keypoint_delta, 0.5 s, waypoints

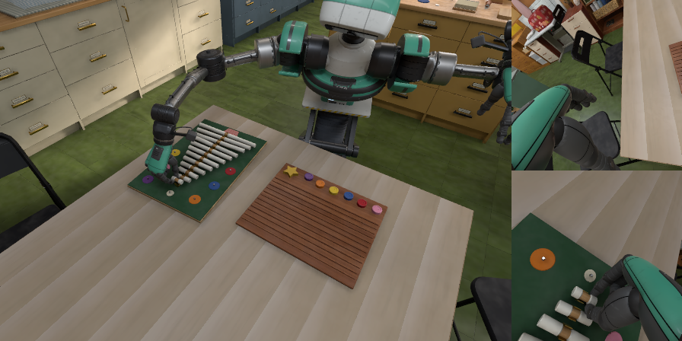R -260 717 688, 16 96 23, -50 28 -82, 4, tips 15 31 124, 16 57 126, 7 45 63, -10 42 56, -22 42 51. L 602 442 625, 0 100 0, 8 0 100, 96, tips 15 12 123, 21 -106 124, 4 -106 125, -13 -107 122, -28 -104 102. Base. Camera 760, 1 70 71, 100 -2 0

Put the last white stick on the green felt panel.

R500511500497501496502498504t501509497i501491497m500500500r500499501l501499501 L500500501502499500499500500 B500500500
